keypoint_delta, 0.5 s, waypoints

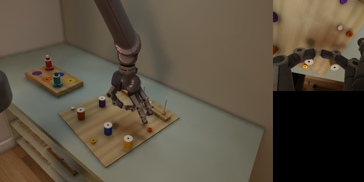R -8 500 650, 0 100 1, 91 0 -41, 10, tips 0 -19 157, 30 104 171, 0 14 159, -30 105 172. Base. Camera 606, 5 53 84, 100 -8 0

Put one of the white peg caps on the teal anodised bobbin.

R398468568506500489491501512t500508496i500491504m500487493r500494504 B500500500
